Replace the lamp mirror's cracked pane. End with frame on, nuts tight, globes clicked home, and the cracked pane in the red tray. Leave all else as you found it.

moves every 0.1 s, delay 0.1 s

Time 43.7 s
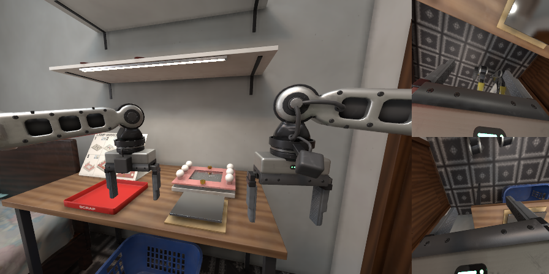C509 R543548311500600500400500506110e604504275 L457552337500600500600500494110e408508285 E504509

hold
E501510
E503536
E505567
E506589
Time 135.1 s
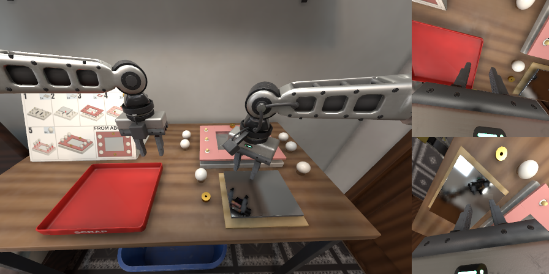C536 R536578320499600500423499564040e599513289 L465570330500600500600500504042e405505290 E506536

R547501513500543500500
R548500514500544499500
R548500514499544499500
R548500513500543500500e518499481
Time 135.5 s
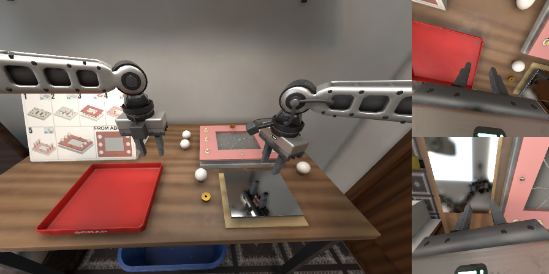C536 R557578325500600500478500598040e610513280 L465570330500600500600500504042e405505290 E506536

R548500513500543500500
R547500513500544500500
R547501513500544499500
R547501513500543499500
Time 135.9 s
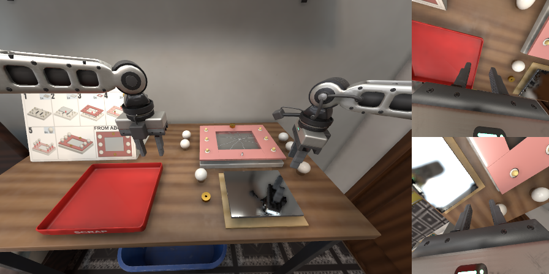C536 R577578331499600500542500591040e618514273 L465570330500600500600500504042e405505290 E506536

R548500513500543500500
R548500513500544500500
R548500513500544499500e502500497
R547500513500543499500e500499500
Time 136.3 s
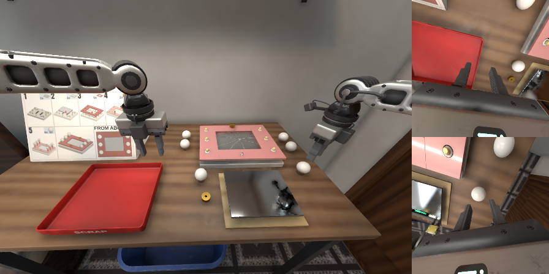C536 R598578337499600500589501546040e621516269 L465569330500600500600500504042e405505290 E506536

R547500514500543500500e498501503
R548501513500543500500
R548500513500543499500
R546500513500542499500
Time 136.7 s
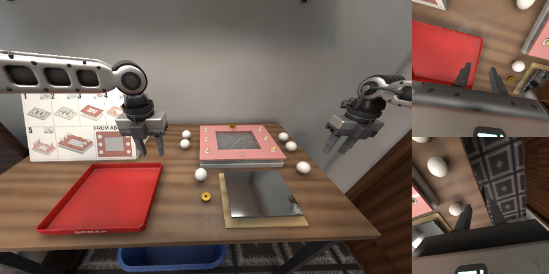C536 R618578343499600500599501483040e620517270 L465570329500600500600500504042e405505290 E506536

R537500511500535500500
R527500508500525499500
R514500504500513499500
hold
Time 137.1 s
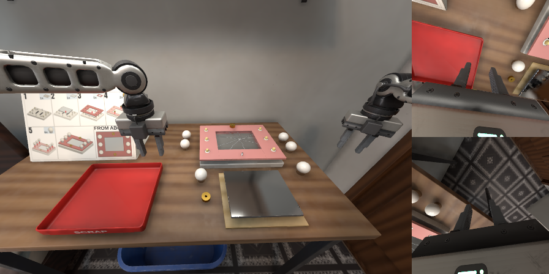C536 R633578347499600500581500441040e616519276 L465569330500600500600500504042e405505290 E506536

R500500501
hold
R500500500500500500500
R500500500 B500500501
B500500507
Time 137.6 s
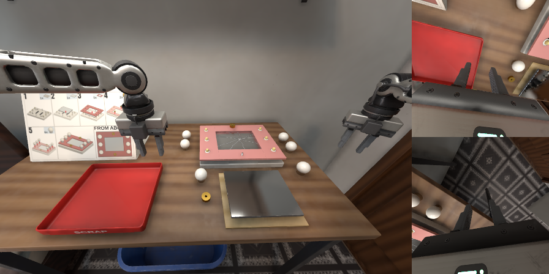C536 R633578347500600500580500440040e616520277 L465569330500600500600500504042e405505290 E506536

B500500519
L499500500 B500500534
R498500501 B500500547
B500500557
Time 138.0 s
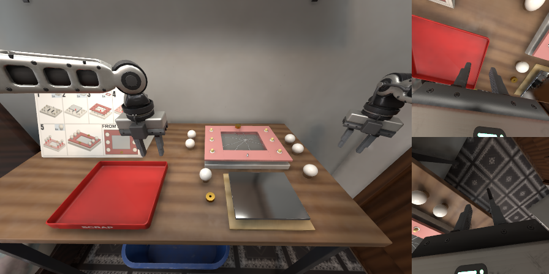C536 R633578347499600500580500440040e615520277 L465569330500600500600500504042e405505290 E506536

L499500500 B500500565
B500500571
R500499501 B500500575
B500500576
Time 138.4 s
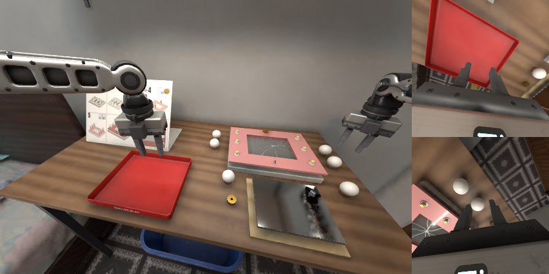C536 R633578347499600500580500440040e615520277 L465569329500600500600500504042e405505290 E506536

R499500500 B500500573
L500500499 B500500568
B500500561
R501500500 B500500551
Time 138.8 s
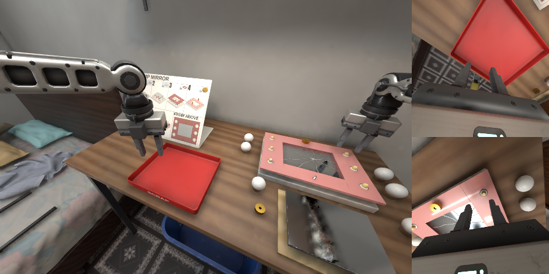C536 R633578347500600500580500440040e615520278 L465570329500600500600500504042e405505290 E506536

B500500539
R501500499 L501500500 B500500526
R501500499 L501500501 B500500512
R502500498 L502500501
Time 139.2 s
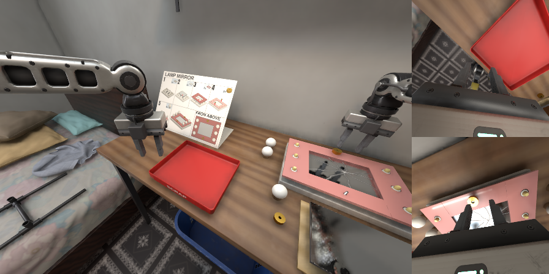C536 R633578347500600500580500440040e615520278 L465570329500600500600500504042e405505290 E506536

hold
hold
hold
R496504504500497500503
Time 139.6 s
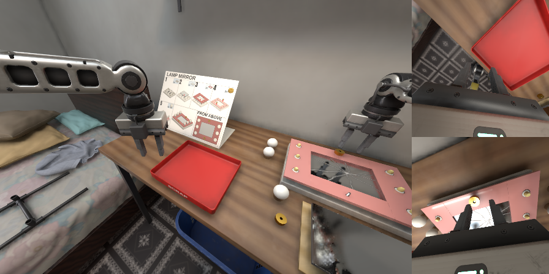C536 R633578347500600500580500440040e616520277 L465569330500600500600500504042e405505290 E506536

R493509508500495500500
R493514508500496500500
R496515504
R499513501
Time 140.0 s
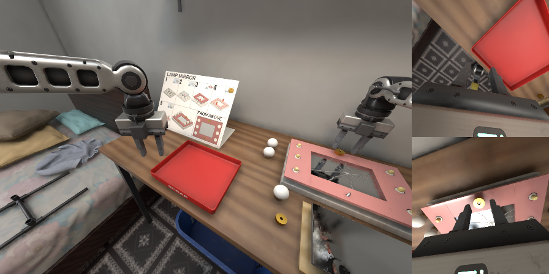C536 R631581349500600500583500444043e614522279 L465570330500600500600500504042e405505290 E506536

R500510500
hold
R500502500
hold
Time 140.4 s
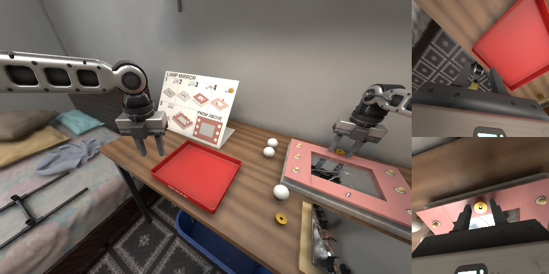C536 R631586349500600500583500444043e614524280 L465570330500600500600500504042e405505290 E506536

R500500500500499500500
hold
R500500500
R500500500500500500474
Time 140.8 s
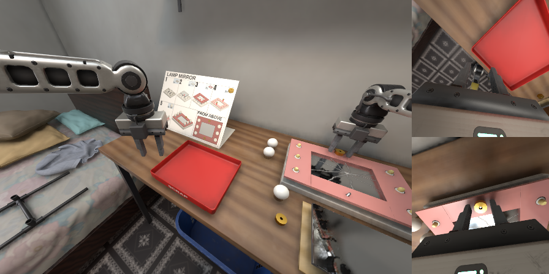C536 R631586349500600500583500445043e614524280 L465570330500600500600500504042e405505290 E506536

hold
hold
hold
R500500500500496500500
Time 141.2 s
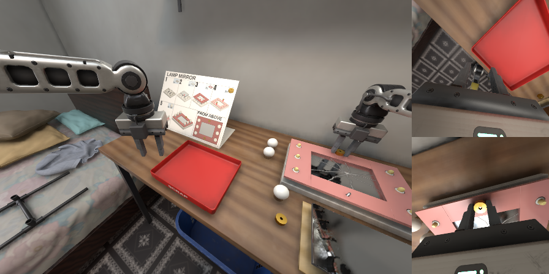C536 R631586349500600500583500445027e614524280 L465570330500600500600500504042e405505290 E506536

R500500500500477500500
R500500501500456500500
R500500501500446500500
R500500501501444500500
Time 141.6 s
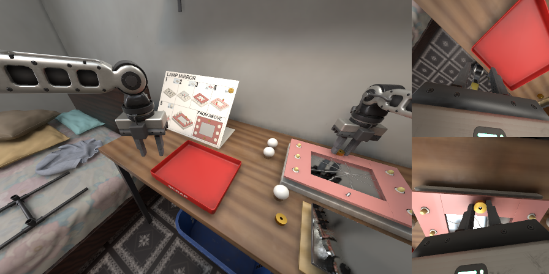C536 R631586349500600500599500485027e614524280 L465569330500600500600500504042e405505290 E506536

R500500500501444500500
R499500500500444500500
R499500501500443500500
R499500501500443500500
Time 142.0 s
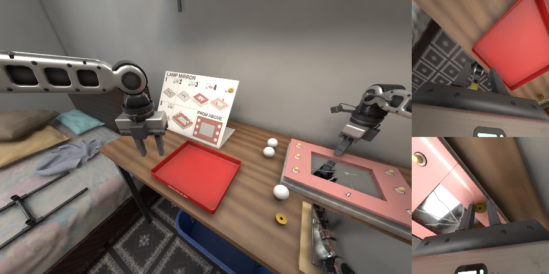C536 R631586349500600500578500562027e614525279 L465570330500600500600500504042e405505290 E506536

R499500500500443500500
R499500500500444500500
R499500500500444500500e500498500
R499500500500443501500
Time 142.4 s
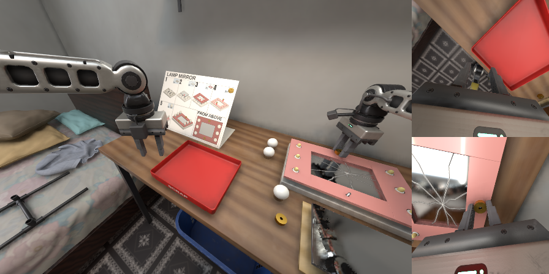C536 R631586349500600500506500600027e615526279 L465570330500600500600500504042e405505290 E506536

R499500500500443501500
R499500500500443500500
R499500500500444500500
R499500500500448500500
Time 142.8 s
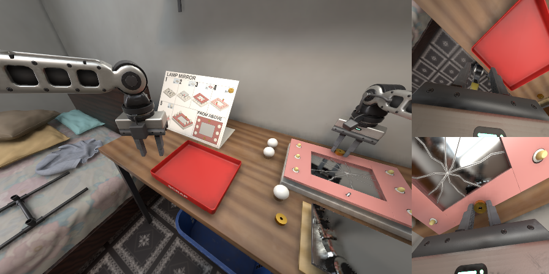C536 R631586349500600500430500571027e615526279 L465570330500600500600500504042e405505290 E506536

R499500500500467500500
R499500500500487500500
hold
hold
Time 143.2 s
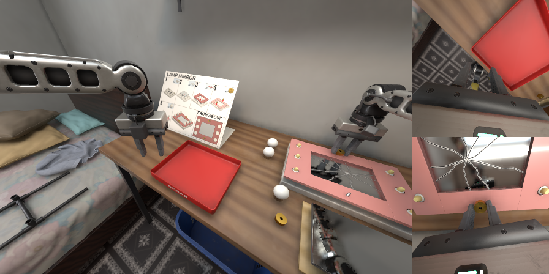C536 R631586349500600500407500538027e615526279 L465570330500600500600500504042e405505290 E506536

R499500500500501500511
hold
R500500500500504500500
R501500500500523500500
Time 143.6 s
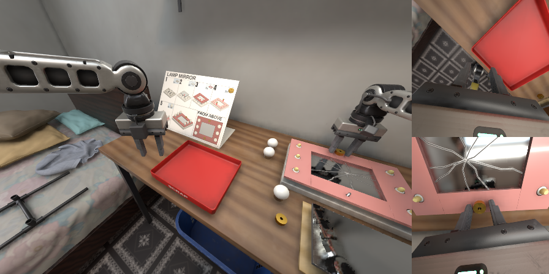C536 R630586349500600500408500539038e615526279 L465570330500600500600500504042e405505290 E506536

R501500500500544500500
R500500500500555500500
R500500500500556500500e499496501
R500500500500556500500
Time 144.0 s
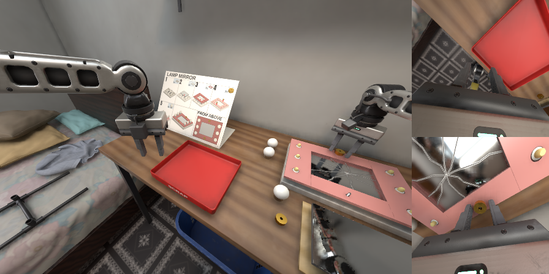C536 R631586349500600500449500586038e615526279 L465570330500600500600500504042e405505290 E506536

R500500500500556500500
R500500500500556500500
R500500500500557500500
R500500500500557500500
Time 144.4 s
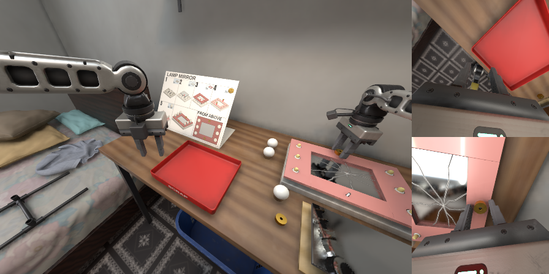C536 R631586349500600500529500596038e614526279 L465570330500600500600500504042e405505290 E506536

R500500500500556500500
R500500500500556500500
R500500500500556500500
R500500500500556500500e499495500
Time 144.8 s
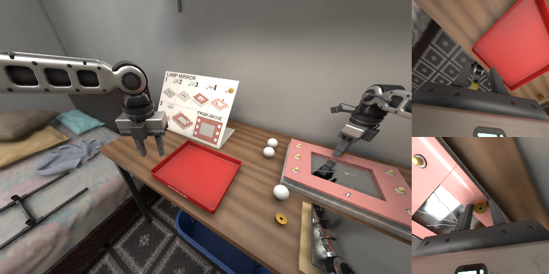C536 R631586349500600500590500543038e614525279 L465570330500600500600500504042e405505290 E506536

R500500500500556500500
R500500500500556500500
R500500500500556500500
R500499500500557500500
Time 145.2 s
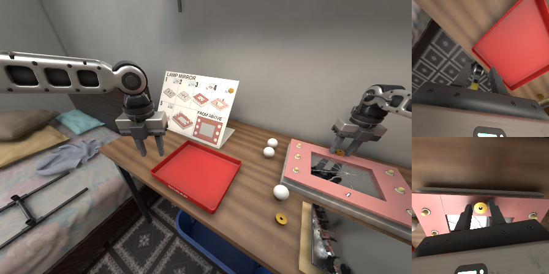C536 R631586349500600500593500462038e614524280 L465570330500600500600500504042e405505290 E506536

R500500500500557500500
R500500500499556500500
R500500500499556500500
R500500500500556500500
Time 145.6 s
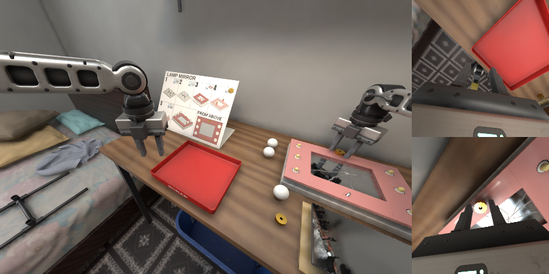C536 R631586349499600500534500406038e614524280 L465570330500600500600500504042e405505290 E506536

R500500500500556500500e499496499
R500500500500556500500
R500500501500556500500
R500500500500557500500
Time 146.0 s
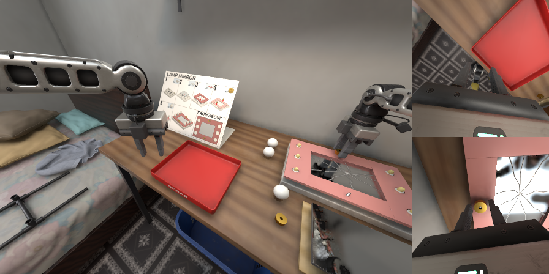C536 R631586350500600500454500411038e614522280 L465570330500600500600500504042e405505290 E506536

R500500499499557500500
R500500500499556500500
R500500500500552500500
R500500500500533500500
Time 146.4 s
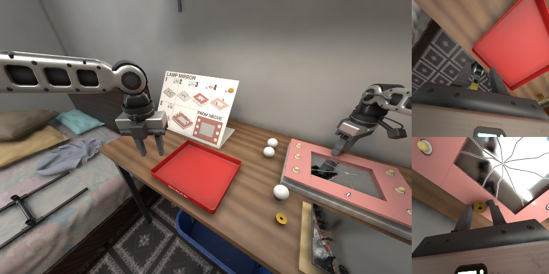C536 R631586350500600500403500474038e613522280 L465569330500600500600500504042e405505290 E506536

R500500500500513500500
R500500500500502500500
hold
hold
hold
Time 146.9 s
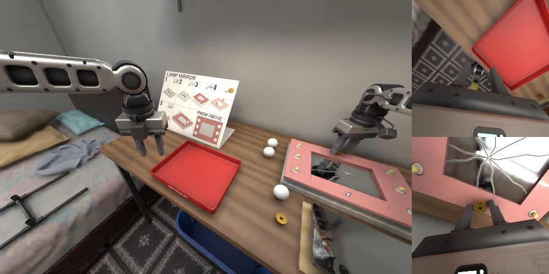C536 R631586350500600500400500494038e613521280 L465569330500600500600500504042e405505290 E506536

R500500500500500500478
hold
hold
hold
R500500500500487500500
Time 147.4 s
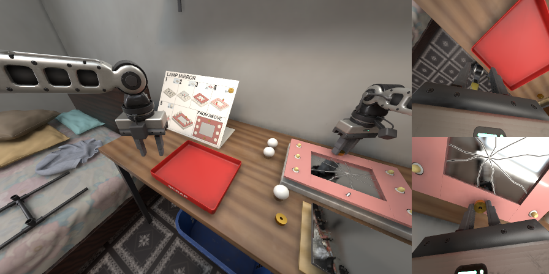C536 R631586350500600500400500494025e613521280 L465570330500600500600500504042e405505290 E506536

R500500500500465500500e499498500
R500500500500450500500
R500500500500445500500
R500500500500444500500
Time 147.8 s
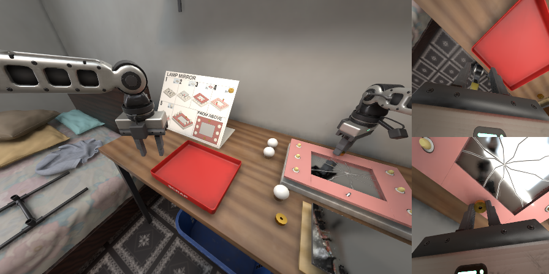C536 R631586350500600500412500453025e613521280 L465569330500600500600500504042e405505290 E506536

R500500500500444500500
R500500500500444500500
R500500500500443500500
R500500500500443500500
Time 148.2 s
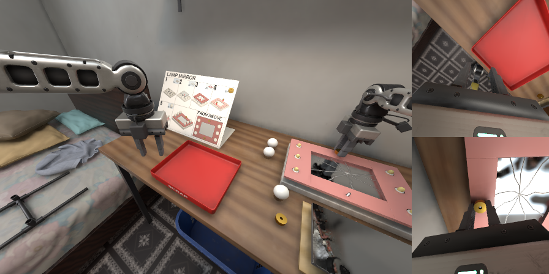C536 R631586349500600500475500403025e614522280 L465569330500600500600500504042e405505290 E506536

R500500500500444500500
R500500500500444500500
R500500501500444500500
R500500501500444500500
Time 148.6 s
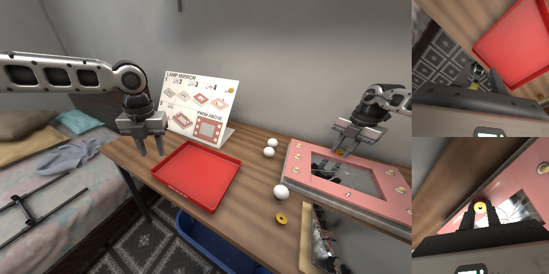C536 R631585349500600500555500417025e614523279 L465569330500600500600500504042e405505290 E506536

R500500501500444500500
R500500501500443500500e499499501
R500500501500443500500
R500500501500444500500
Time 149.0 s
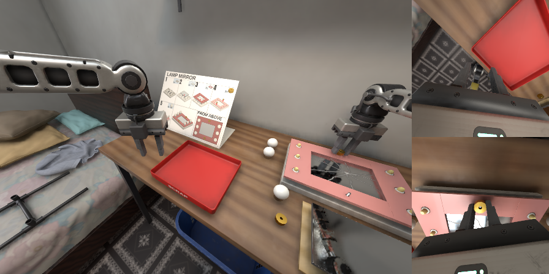C536 R631586349500600500599500484025e614524279 L465569330500600500600500504042e405505290 E506536

R499500501500444500500
R499500501500444500500
R499500501500443500500
R499500501500443501500
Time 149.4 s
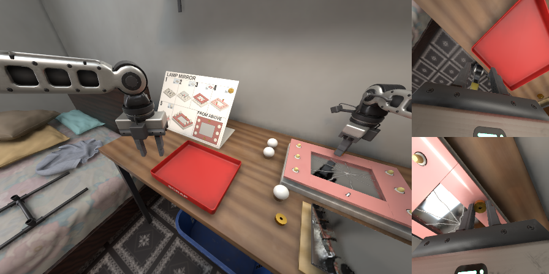C536 R631586349500600500578500562025e615525279 L465570330500600500600500504042e405505290 E506536

R499500501500444501500
R499500501500444500500
R499500501500444500500
R499500500500443500500
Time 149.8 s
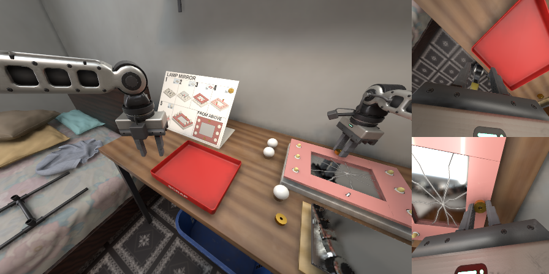C536 R631586349500600500507500600025e615526279 L465570330500600500600500504042e405505290 E506536

R499500500500443500500e500499501
R499500500500444500500
R499500500500444500500
R499500500500456500500
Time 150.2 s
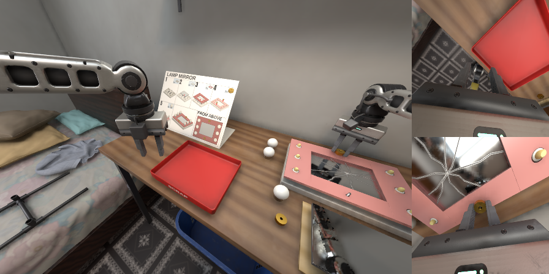C536 R631585349500600500431500572025e615526279 L465570330500600500600500504042e405505290 E506536

R499500500500478500500
hold
hold
R499500500500500500513
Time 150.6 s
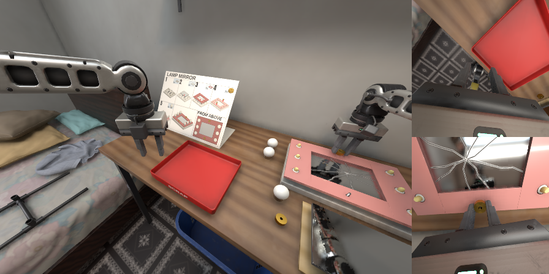C536 R631585350500600500408500539025e615526279 L465570330500600500600500504042e405505290 E506536

hold
hold
hold
R501500500500504500500
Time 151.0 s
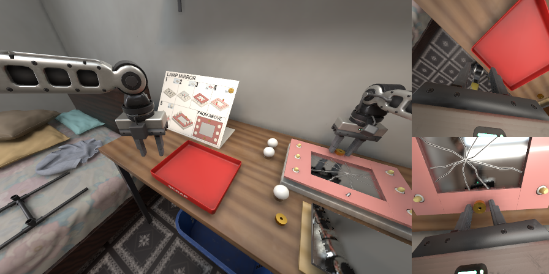C536 R631585350500600500408500539038e615526279 L465570330500600500600500504042e405505290 E506536

R500500500500523500500
R500501500500544500500
R500500500500554500500
R500500500500556500500
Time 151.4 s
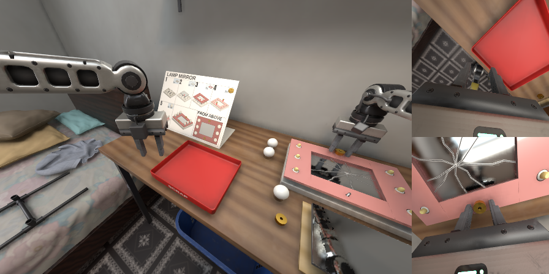C536 R631586350500600500425500567038e615526279 L465570330500600500600500504042e405505290 E506536

R500500500500556500500e499496500
R500500500500556500500
R500500500500557500500
R500500500500557500500
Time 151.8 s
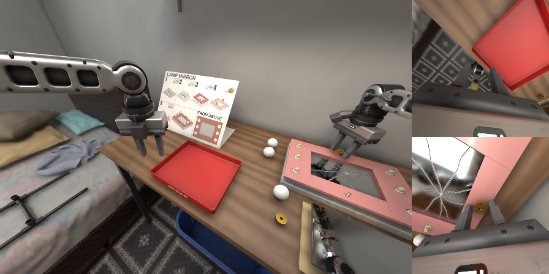C536 R631586349500600500499500600038e615525279 L465570330500600500600500504042e405505290 E506536

R500500500500556500500
R500499500500556500500
R500500500500556500500
R500500500500556500500
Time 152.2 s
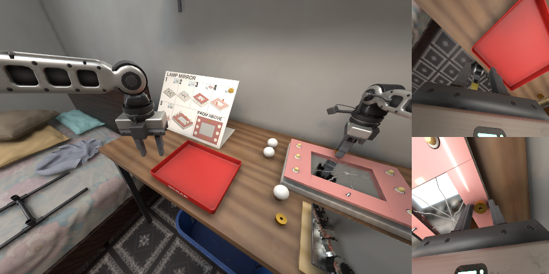C536 R631586349500600500573500568038e614525279 L465570330500600500600500504042e405505290 E506536

R500500500500556500500e499495500
R500500500500556500500
R500500500500556500500
R500500500500556500500
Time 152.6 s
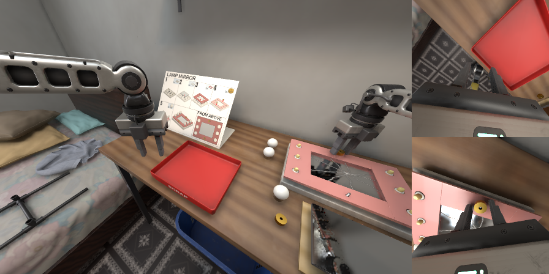C536 R631586349500600500600500492038e614524280 L465570330500600500600500504042e405505290 E506536

R500500500500556500500
R500500500500556500500
R500500500500556500500
R500500500500557500500
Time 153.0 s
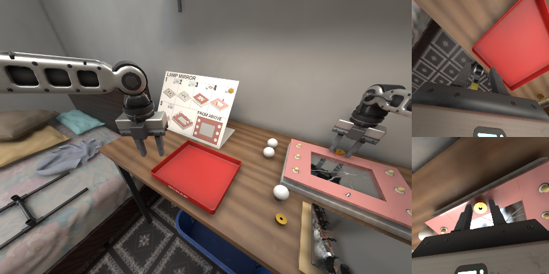C536 R631586349500600500561501421038e614524279 L465570330500600500600500504042e405505290 E506536

R500500500499557500500
R500500500499556500500
R500500500500556500500e498494501
R500500500500556500500
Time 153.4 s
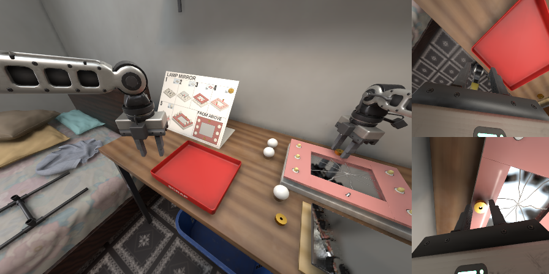C536 R631586350500600500483500402038e614523280 L465570330500600500600500504042e405505290 E506536

R500499500500556500500
R500500500500556500500
R500500500500556500500
R500500500500552500500
